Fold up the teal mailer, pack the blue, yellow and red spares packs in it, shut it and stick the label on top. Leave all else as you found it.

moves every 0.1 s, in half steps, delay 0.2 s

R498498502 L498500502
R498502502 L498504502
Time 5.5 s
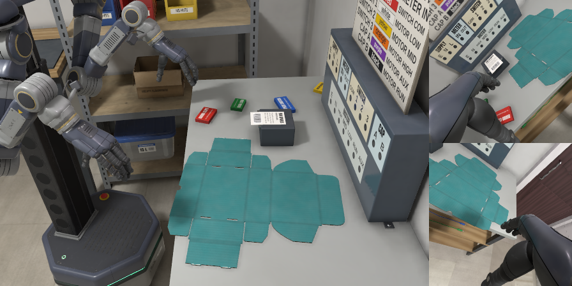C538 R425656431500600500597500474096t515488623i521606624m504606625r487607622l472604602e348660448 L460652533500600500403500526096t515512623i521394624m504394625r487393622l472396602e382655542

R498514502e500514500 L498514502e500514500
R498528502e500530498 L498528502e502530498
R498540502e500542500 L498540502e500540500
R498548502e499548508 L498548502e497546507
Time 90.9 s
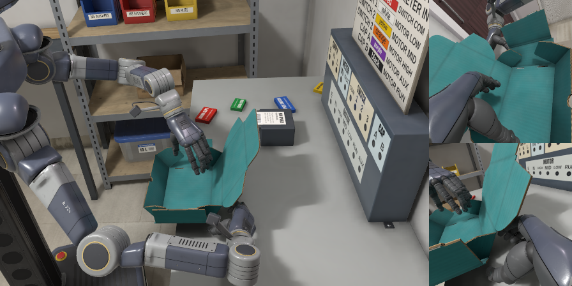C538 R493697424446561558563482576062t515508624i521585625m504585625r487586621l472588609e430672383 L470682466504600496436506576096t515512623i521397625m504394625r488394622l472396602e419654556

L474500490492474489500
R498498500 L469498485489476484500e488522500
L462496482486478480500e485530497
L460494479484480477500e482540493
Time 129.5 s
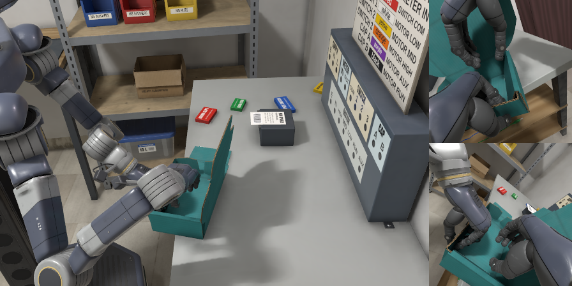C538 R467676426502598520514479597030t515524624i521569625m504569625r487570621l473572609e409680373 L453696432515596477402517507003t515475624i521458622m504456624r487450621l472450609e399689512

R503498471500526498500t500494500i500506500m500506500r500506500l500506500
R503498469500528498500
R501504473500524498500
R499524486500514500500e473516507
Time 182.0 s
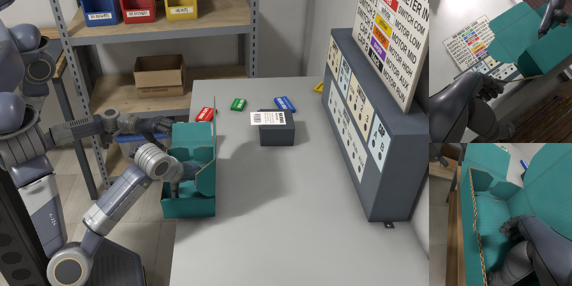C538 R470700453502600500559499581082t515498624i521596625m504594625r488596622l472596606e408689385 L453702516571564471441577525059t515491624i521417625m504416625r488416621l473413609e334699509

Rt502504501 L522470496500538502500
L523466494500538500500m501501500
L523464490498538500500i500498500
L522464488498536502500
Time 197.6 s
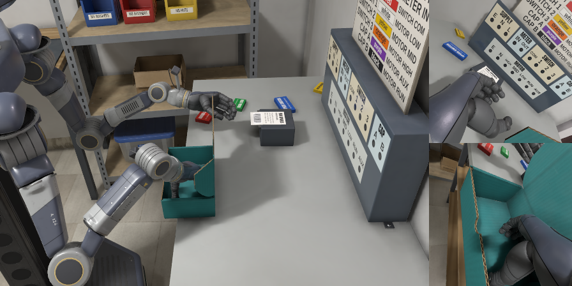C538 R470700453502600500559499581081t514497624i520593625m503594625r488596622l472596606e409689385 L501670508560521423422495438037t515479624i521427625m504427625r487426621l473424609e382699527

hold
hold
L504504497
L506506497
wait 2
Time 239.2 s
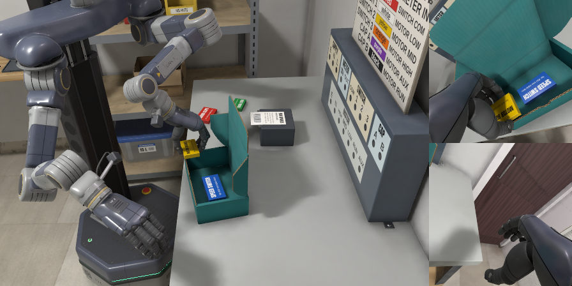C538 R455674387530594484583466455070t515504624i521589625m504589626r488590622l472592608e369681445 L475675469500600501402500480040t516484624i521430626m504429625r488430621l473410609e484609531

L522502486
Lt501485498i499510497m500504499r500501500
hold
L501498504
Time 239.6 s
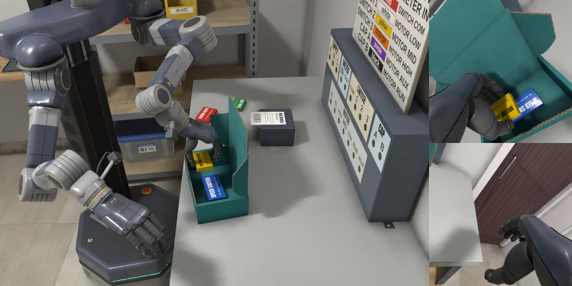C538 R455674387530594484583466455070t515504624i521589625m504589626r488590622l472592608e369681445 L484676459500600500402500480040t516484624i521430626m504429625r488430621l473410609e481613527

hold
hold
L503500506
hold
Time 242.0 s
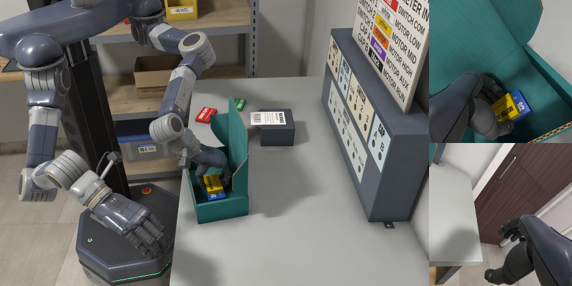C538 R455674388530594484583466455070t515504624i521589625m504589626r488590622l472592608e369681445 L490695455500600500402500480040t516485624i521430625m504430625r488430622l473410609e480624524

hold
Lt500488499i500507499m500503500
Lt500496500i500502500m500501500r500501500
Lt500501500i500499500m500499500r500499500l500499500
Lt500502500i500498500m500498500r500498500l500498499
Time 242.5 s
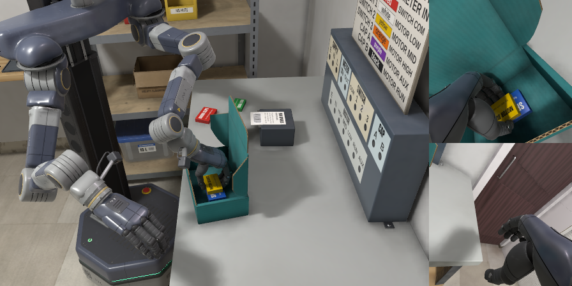C538 R455674387530594484583466455070t515504624i521589625m504589626r488590622l472592608e369681445 L490695455500600500402500480040t515485624i521430626m504430625r488430622l473410609e479624524

Lt500503500i500497500m500496500r500496500l500496499
Lt500504500i500496500m500496500r500495500l500495498
Lt500507500i500489500m500489500r500488500l499492497
Lt500503500r500489500l500496498
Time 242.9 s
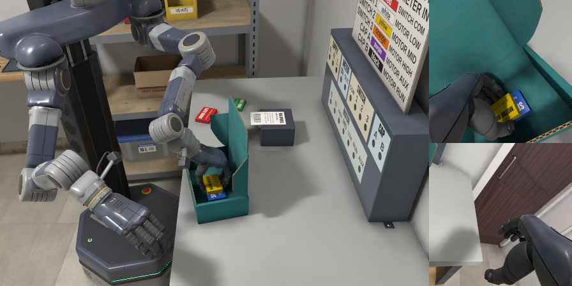C538 R455674388530594484583466455070t515504624i521589625m504589626r488590622l472592608e369681445 L490695455500600500402500480046t515488625i521427626m504426625r488427622l473408608e479624524

Lt499500500l500500501
Lt500498500l500503502
Lm500499500l500505502
Ll500506502
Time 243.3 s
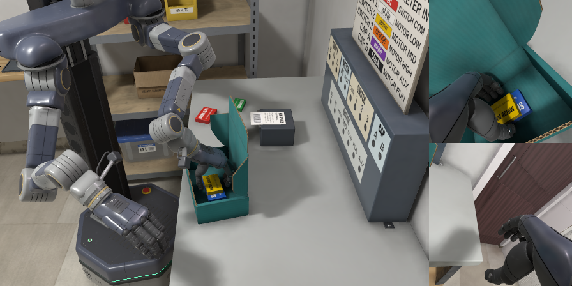C538 R455674388530594484583466455070t515504624i521589625m504589626r488590622l472592608e369681445 L490695455500600500402500480060t515492625i521417626m504417625r487416622l472404606e479624524

L498494502l500506502
L496470503l500505501
L492442503
L479424510e499454506
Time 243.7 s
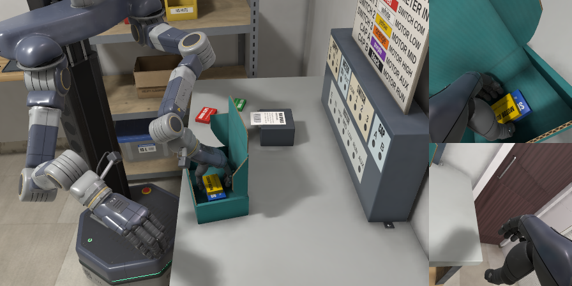C538 R455674387530594484583466455070t515504624i521589625m504589626r488590622l472592608e369681445 L490694455500600500402500480059t515491625i521417626m504416625r487415622l472411609e480623524

L463420519
L443436533
L429460545
L430474561e511476516
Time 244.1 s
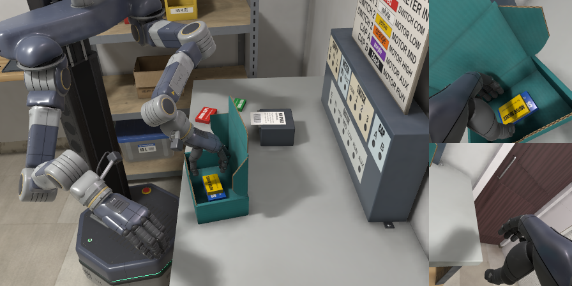C538 R455674388530594484583466455070t515504624i521589625m504589626r488590622l472592608e369681445 L484678458501600500402500480059t515491625i521417626m504416625r487415622l472413609e480613527

R495498507500502500500 L441482576e519474525
R464494527500516500500 L457486591e525464536
R430492549500530500500 L474490602e527452546
R415490560500536500500 L479492609e532462551
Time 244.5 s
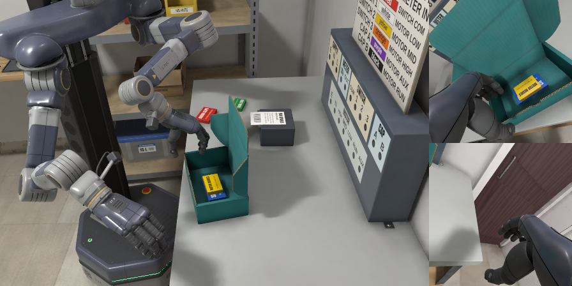C538 R453674388529594483582466453070t515504624i521589625m504589626r488590622l472592608e368683447 L470673471501600499402500480059t515491625i521417626m504416625r487415622l472413609e484606532

R413490560500538500500 L481494607e531476549
R413492558500538500500 L486494594e526482544
R421494555500536500500 L491492577502500502500e523488538
R450496536500522502500 L503490562502506502500e528498542
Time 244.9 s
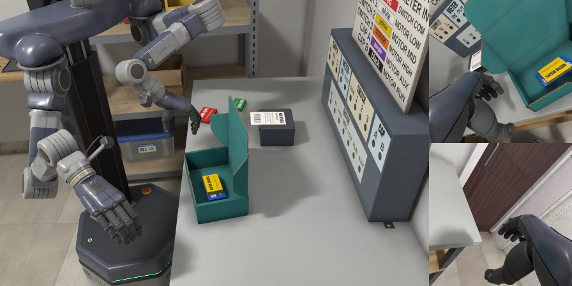C538 R435672400525594475566465433070t515504624i521589625m504589626r488590622l472592608e363692461 L465671494501600499402501480059t515491625i521417626m504416625r487415622l472413609e490599543

L519486551502512502500e531502549
L537484546500520500500e539502570
L551482546500528500500e545508591
L561480544500534500500e546516608
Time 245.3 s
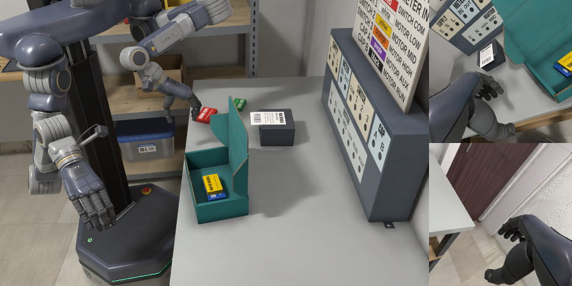C538 R426671406521594472556465425070t515504624i521589625m504589626r488590622l472592608e363694466 L468669506500600500401500487059t515491625i521417626m504416625r487415622l472413609e497599555

R499496504 L568480539500536500500e544534618
L569482532500536500500e534544622
L570482528500536500500e522550622
L571482524500536500500e511554618
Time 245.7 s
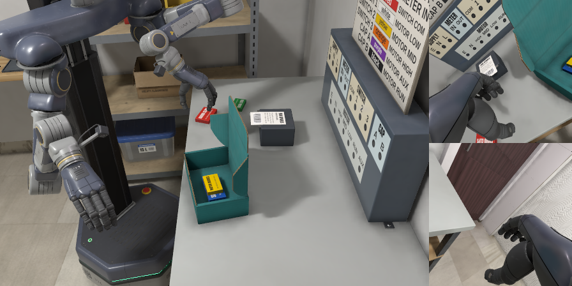C538 R426671406520594472557466425070t515504624i521589625m504589626r488590622l472592608e363694465 L481665515500600500401500512059t515491625i521417626m504416625r487415622l472413609e506605580

L567482520500534500500
L541488513500522498500
L513496506
hold
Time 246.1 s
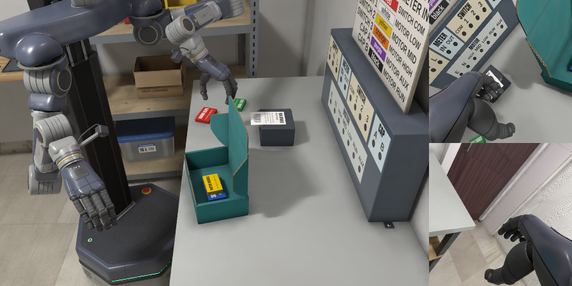C538 R426671406520594472557466425070t515504624i521589625m504589626r488590622l472592608e363694465 L496661520499600500407499537059t515491625i521417626m504416625r487415622l472413609e506614601

hold
hold
hold
Le503514495
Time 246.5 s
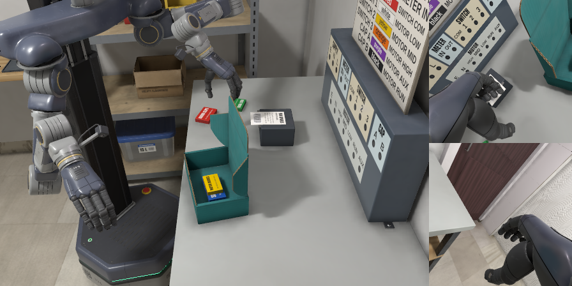C538 R426671406520594472557466425070t515504624i521589625m504589626r488590622l472592608e363694465 L497661520500600500408500538059t515491625i521417626m504416625r487415622l472413609e506614601

Le507530493
Le508544486
Le506538487
hold
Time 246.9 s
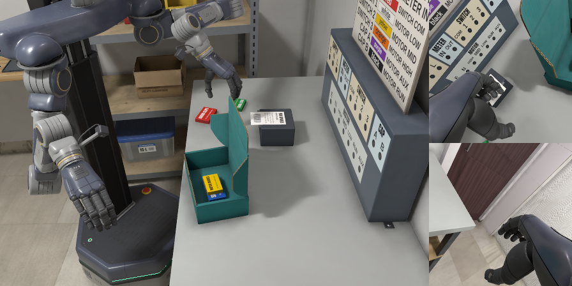C538 R426671406520594472557466425070t515504624i521589625m504589626r488590622l472592608e363694465 L497661520500600500408500538059t515491625i521417626m504416625r487415622l472413609e507617600

hold
hold
B499496505
B498488515
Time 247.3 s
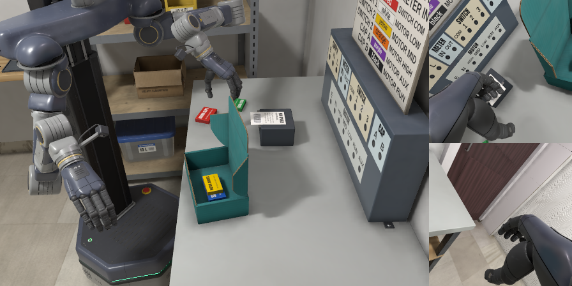C538 R426671406520594472557466425070t515504624i521589625m504589626r488590622l472592608e363694465 L497661520500600500408500538059t515491625i521417626m504416625r487415622l472413609e508621599

B497478526
B496470535
B496463544
B495456552
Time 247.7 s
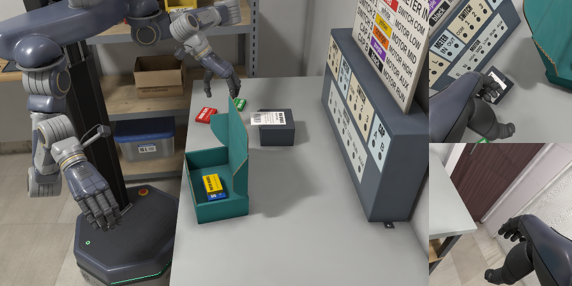C538 R430671404522594473561466428070t515504624i521589625m504589626r488590622l472592608e363694457 L494661522500600500406500533059t515491625i521417626m504416625r487415622l472413609e499621601

B495450560
B494445567
B494440572
B494437575
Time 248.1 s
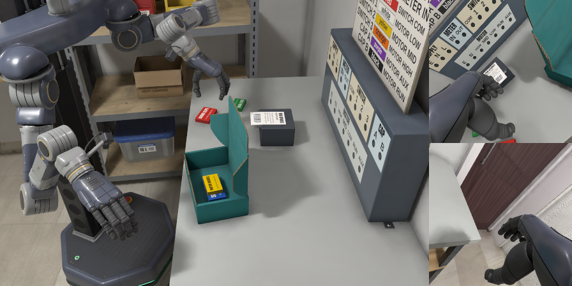C538 R442671397526594477572466440070t515504624i521589625m504589626r488590622l472592608e367694438 L485661524500600500401500517059t515491625i521417626m504416625r487415622l472413609e475621604

B495435577
B495434579
B494434579
B494436577
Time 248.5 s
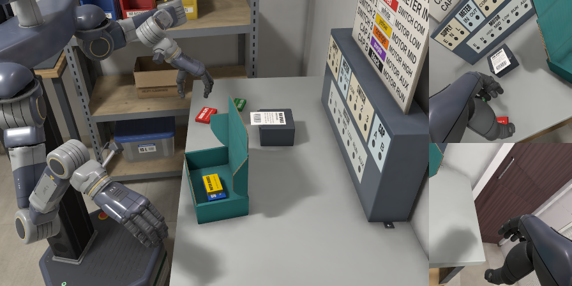C538 R459671391530594484584466458070t515504624i521589625m504589626r488590622l472592608e378694413 L472661525500600500400500493059t515491625i521417626m504416625r487415622l472413609e443622600

B495439574
B495442569
B494447564
B495453557
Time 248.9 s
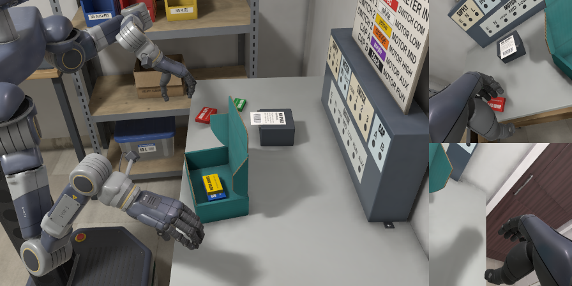C538 R477671390533594492591466478070t515504624i521589625m504589626r488590622l472592608e393694393 L459661523500600500404500470059t515491625i521417626m504416625r487415622l472413609e414622589

B495459549
B496466540
B497474531
B498483521
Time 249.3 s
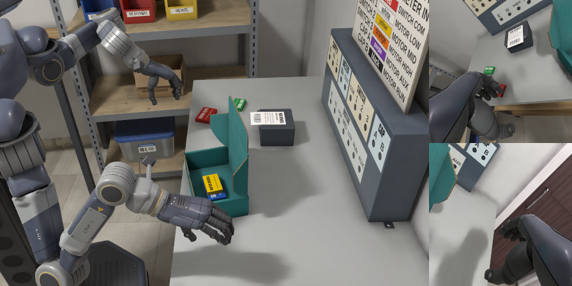C538 R490671391534594497594466494070t515504624i521589625m504589626r488590622l472592608e405694381 L451661519500600500411500455059t515491625i521417626m504416625r487415622l472413609e396622579

B498492510
hold
hold
hold
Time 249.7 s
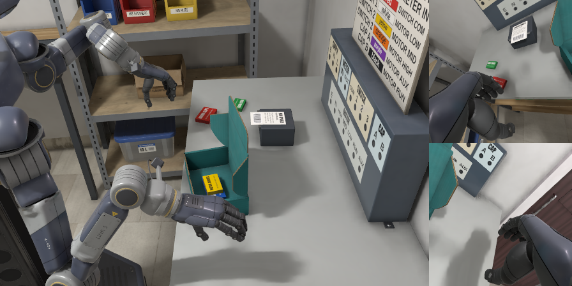C538 R495671392534594499594466499070t515504624i521589625m504589626r488590622l472592608e409694379 L448661518500600500413500450059t515491625i521417626m504416625r487415622l472413609e392622576

hold
L502500500500502500500t500501500i500498500m500499500r500499500l500499500
L515508518500514500500t500509500i500490500m500490500r500491500l500492498
L529518537500526500500t500518500i500482500m500482500r500483500l500486495
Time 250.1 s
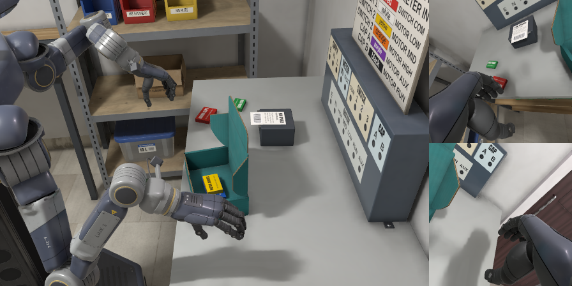C538 R494671393534594499594466499070t515504624i521589625m504589626r488590622l472592608e409694379 L448661518500600500413500451059t515491625i521417626m504416625r487415622l472413609e392622576

L537522548500532500500i500486500
L539522548500534498500i500493499r500492499
L538522544500534498500l500498499e456532514
L538522544500534498500e465528508
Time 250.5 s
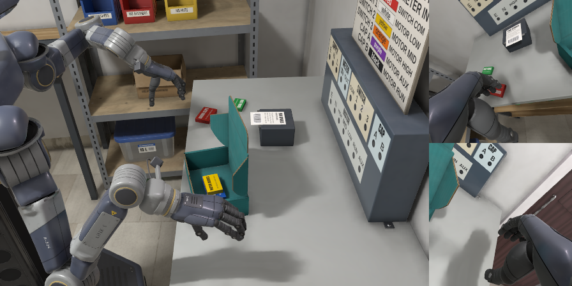C538 R494671393534594499594466499070t515504624i521589625m504589626r488590622l472592608e409694379 L455665526500600500405500468094t515508624i521399626m504399626r487399622l472400605e382629580

L539522546500534498500e472528505
L537522546500532500500
L537522546500532500500
L538522544500534498500
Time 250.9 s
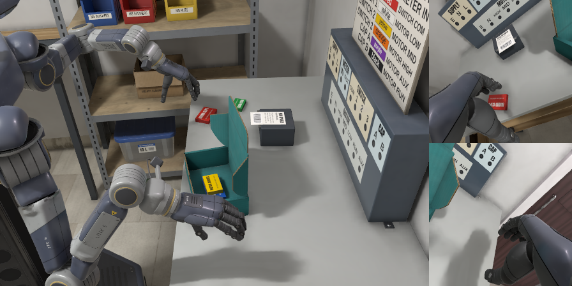C538 R494671393534594499594466499070t515504624i521589625m504589626r488590622l472592608e409694379 L464670536500600500400500494093t515509624i521402627m504398625r487398621l472399604e376635581

L538522544500534498500
L538522544502534500500
L537522546502534500500
L534520543502532498500
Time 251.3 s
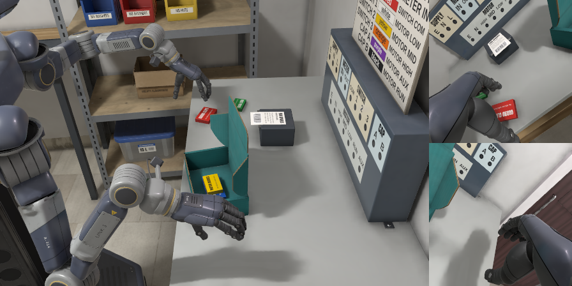C538 R494671393534594499594466499070t515504624i521589625m504589626r488590622l472592608e409694379 L473675546500600499402500519093t515509624i521402627m504398625r487398621l472399604e377641580

L521512527500520498500e517502495
Le508496499
hold
hold
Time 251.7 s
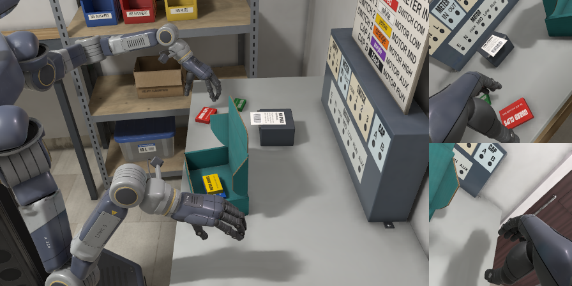C538 R494671393534594499594466499070t515504624i521589625m504589626r488590622l472592608e409695379 L479679554500600499407500536093t515509624i521402627m504398625r487398621l472399604e381642579

L501536504502488500500t500495500i500497499m500504500r500505500l500503502
L503572508502480500500t500494500i500498499m500505500r500506500
L503578504500486500500t500495500i500498499m500505500r500506500l500503502
L500566500500494500500t500495500m500505500r500506500l500502501e495530493
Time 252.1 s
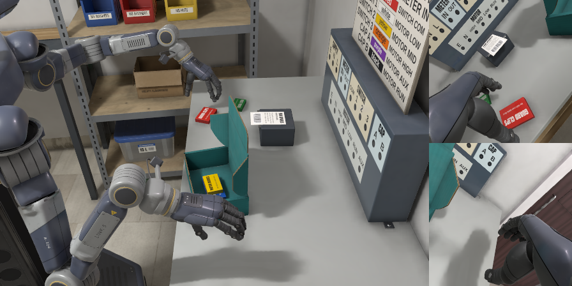C538 R494671392534594499594466499070t515504624i521589625m504589626r488590622l472592608e409694379 L479684554500600500405500531089t515505624i521403627m504400625r487401621l472401605e380646578

L498554498t500494500m500505500r500506500l500503501e497520494
L498542500i500496498m500505500r500506500l500505502
L498524500t500495500i500491498m500505500r500506500l500505502
Lt500495500m500505500r500506500l500506501
